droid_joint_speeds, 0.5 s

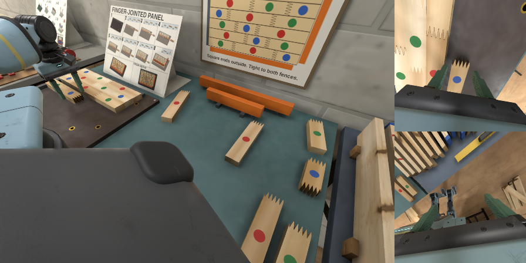R joints 39 130 33 119 145 -98 43, 305 -305 1158, 0 0 -100, 0 -100 0, 110. L joints 119 123 -82 72 89 -96 -119, 92 804 903, -1 1 -100, -93 -37 1, 58. Torso joints 338. Base. Head 57 44. Camera 181 69 1242, 39 61 -69, 84 -54 0

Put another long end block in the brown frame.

[0.00, 0.00, 0.00, 0.00, 0.00, 0.00, 0.00, 0.00, -0.21, -0.07, 0.28, 0.43, 0.14, -0.11, -0.04, 0.50, 0.000, 0.000, 0.000, 0.000, 0.00, 0.00]
